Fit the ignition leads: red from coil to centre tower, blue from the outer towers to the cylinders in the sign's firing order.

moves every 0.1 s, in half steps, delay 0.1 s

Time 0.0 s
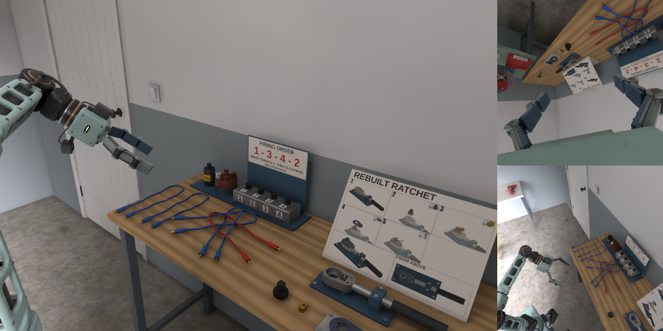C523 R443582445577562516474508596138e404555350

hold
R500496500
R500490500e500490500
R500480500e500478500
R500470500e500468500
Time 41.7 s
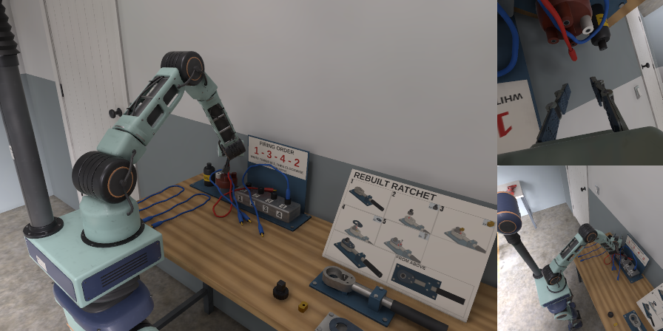C523 R479634605489537592401500488049e455537502

hold
R502506501497500505497
R505514504496498514491
R509524509493496525500
R509536509489496532492
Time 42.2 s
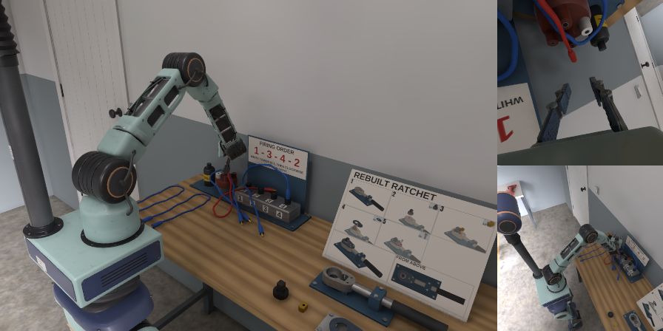C523 R480636605486538592401495487043e456539502

R506544510490496526500
R501546507492498516500
R496542505497500507500
R492534503
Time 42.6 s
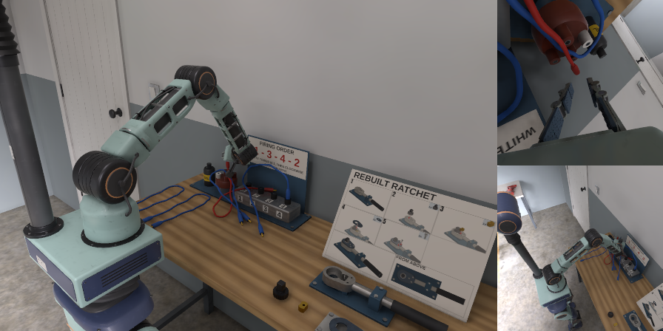C523 R481645607476541588404475486035e463548504

R494528504
R495522502
R497512501
hold
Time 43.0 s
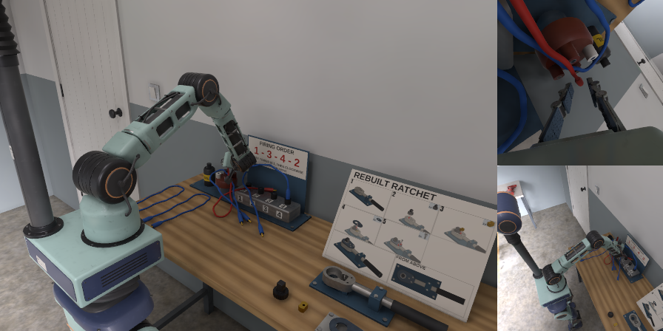C523 R480651608476541588404475486035e464552506

hold
R500500500500500500465
hold
hold
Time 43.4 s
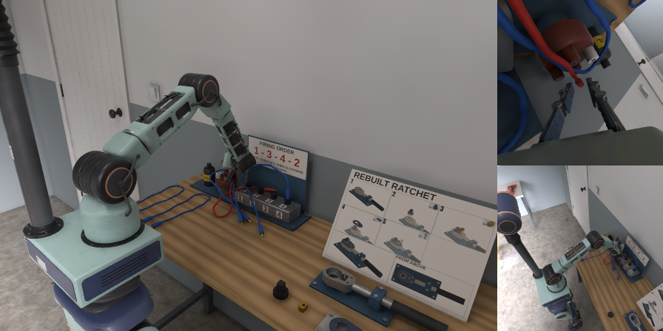C523 R480652608476541588404475486028e464553506

hold
hold
hold
hold
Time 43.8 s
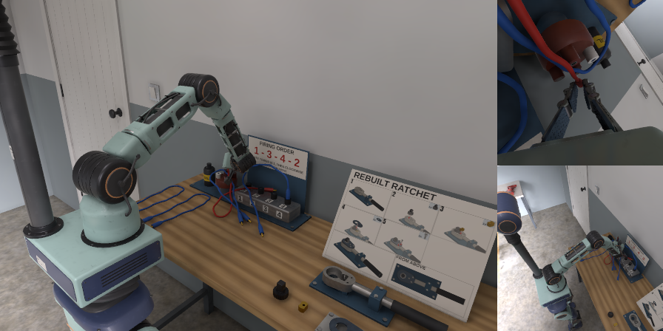C523 R480652608476540588404475486014e464553506

hold
R500494500
R500486500
R499470497
R495454496e483466490
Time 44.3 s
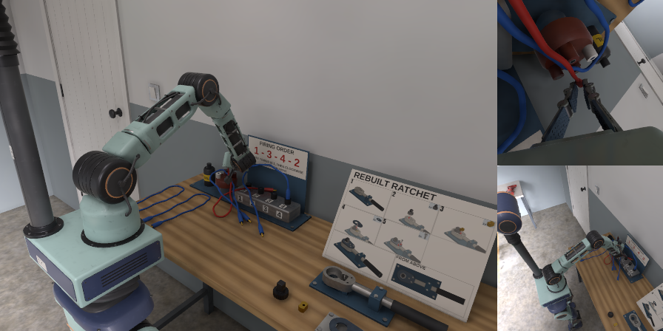C523 R480650608476540588404475486014e464552506

R494438490498500499500e475450484
R489426486496500498500
R486422478493500497500
R482424472492500494500
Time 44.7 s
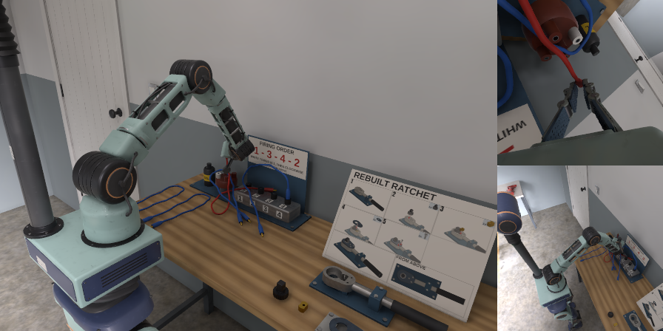C523 R478637606477542588404475486014e459541502

R480424468490500493500
R478424467487502494500
R479426466486502493500
R479426466486502491500
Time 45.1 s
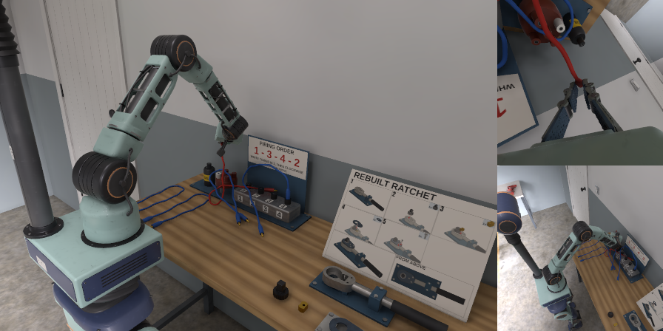C523 R474621599480549585403479489014e449524491

R480426466488502492500
R480426468487502494500
R480422468487502494500
R481424471488500492500
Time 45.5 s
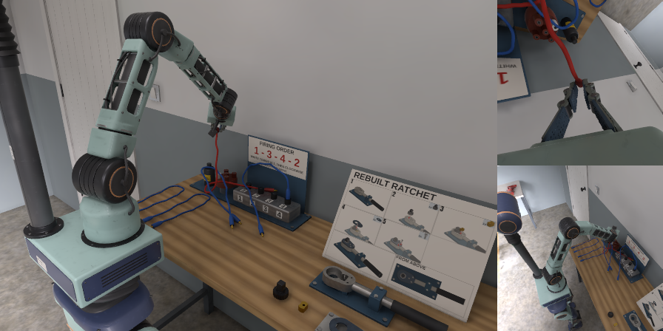C523 R469604591485558580402483493014e438512478

R484424477488500492500
R489420481487502494500
R491418482489502495500
R491416482490502493500
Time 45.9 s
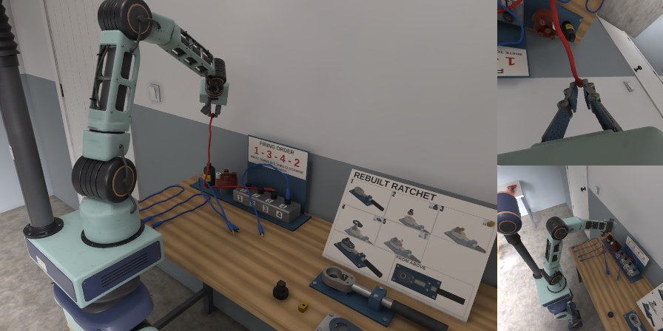C523 R466587586489565575401488496014e429505467

R490418484490502493500
R489418486489502495500
R492418485489502495500
R492418485489502495500
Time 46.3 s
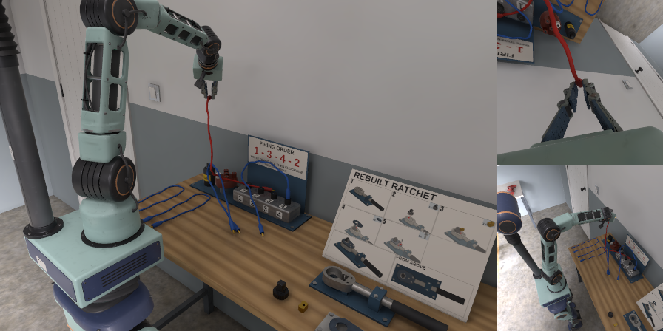C523 R463568582493571570400493498014e424503459

R490418484490502493500
R490420484490502493500
R492428485491502496500
R494440489493502497500
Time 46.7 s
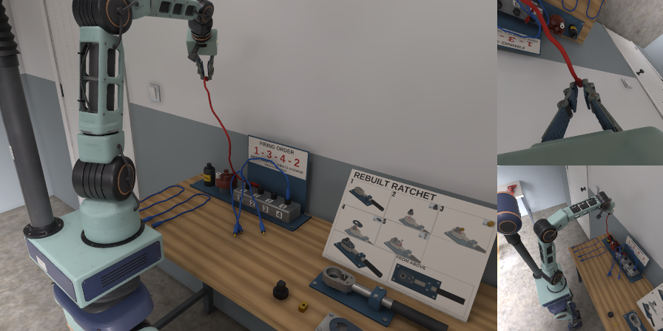C523 R461550578498577564400498500014e423502455

R494460493
R495476496496500498500
R498488499
hold
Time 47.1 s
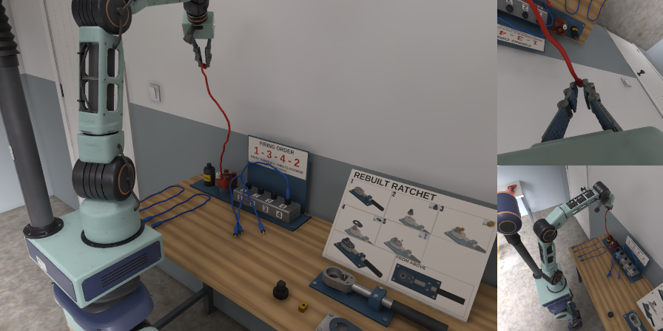C523 R460540576500579561400500501014e422502456

hold
hold
hold
hold
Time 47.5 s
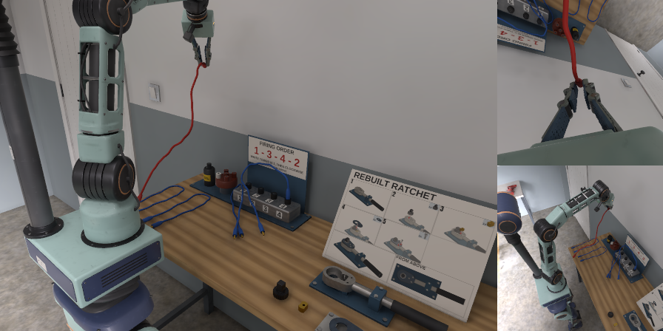C523 R460539576501579561400500501014e422502456

hold
hold
hold
hold
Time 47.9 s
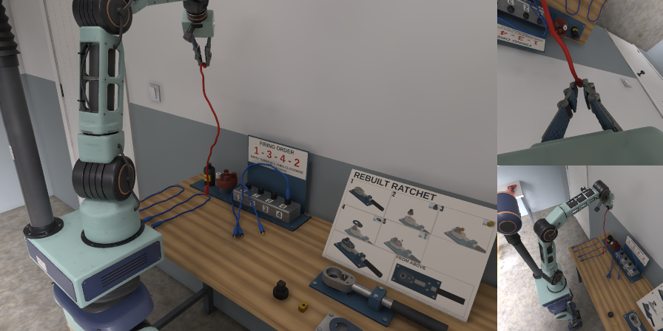C523 R460539576501579561400500501014e422502456

hold
hold
hold
hold
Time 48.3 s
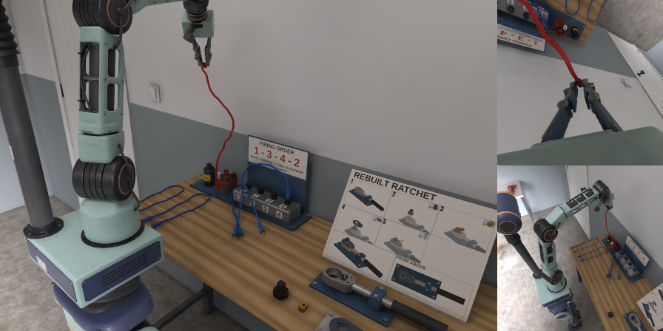C523 R460539576500579561400500501014e422502456

hold
hold
hold
hold
